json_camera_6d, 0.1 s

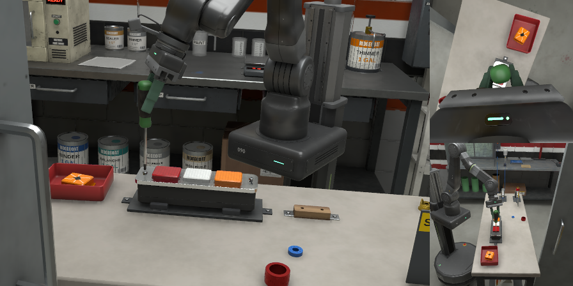R -147 -84 1066, -42 88 20, -32 -35 88, 33. Base. Camera 546, 5 -93 -36
{"arm": {"position": [-0.147, -0.084, 1.066], "rotation": [-0.849, -0.310, -0.429, -0.316, -0.354, 0.880], "gripper": 0.033}, "base": [0.000, 0.000, 0.000]}

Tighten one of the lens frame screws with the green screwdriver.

{"arm": {"position": [-0.148, -0.084, 1.066], "rotation": [-0.685, -0.197, -0.702, -0.638, -0.304, 0.708], "gripper": 0.023}, "base": [0.000, 0.000, 0.000]}
